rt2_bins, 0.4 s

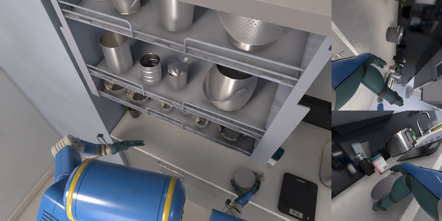R 487 -349 19, 93 29 -25, 32 -94 9, 96, tips 15 -2 124, 24 127 113, 4 139 114. L 495 243 148, -2 -86 51, -62 41 66, 96, tips 15 13 123, 22 -106 124, 4 -107 125. Base. Camera 15 -115 1264, 54 19 -82, 27 -96 -4

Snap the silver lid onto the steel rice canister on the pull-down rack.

0 139 132 125 128 127 128 0 128 128 128 128 128 128 128 128 128 128 128 128 128 128 128 0 128 128 128 128 128 128 128 128 128 128 128 128
